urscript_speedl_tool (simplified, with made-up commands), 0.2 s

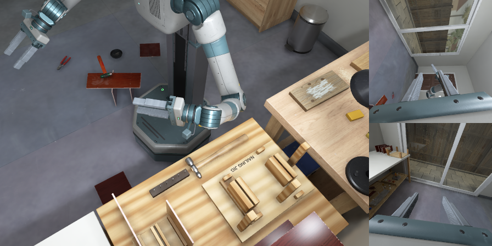R -665 891 839, -68 51 -52, -62 -4 78, 80. L -136 860 597, -97 9 23, -11 -99 -8, 51. Base. Camera 1987, 3 85 52, 100 -3 0

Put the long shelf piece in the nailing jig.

right: speedl(in_tool([-0.170, -0.142, -0.011, -0.56, 0.38, 0.08]), a=5)
right: rq_move(88)
left: speedl(in_tool([0.008, -0.026, 0.011, 0.47, 0.08, -0.54]), a=5)
left: rq_move(154)
set_base([0.000, 0.000, 0.00])
